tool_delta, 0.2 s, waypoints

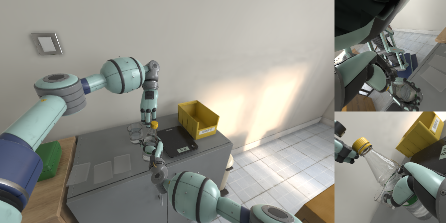R -112 450 503, -78 2 62, 62 3 78, 24, tips 17 31 123, 21 84 126, 5 56 124, -12 69 121. L -84 334 476, -2 100 -2, -5 1 100, 0, tips 9 -47 118, 22 -45 119, 7 -57 124, -10 -43 55. Camera 547, 0 50 86, 100 1 0

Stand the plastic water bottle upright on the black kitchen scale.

R499498503500497498486t495507498i500498500m500497499r500500500 L498500501500499498539t506531506i502472505m499478501r500503509
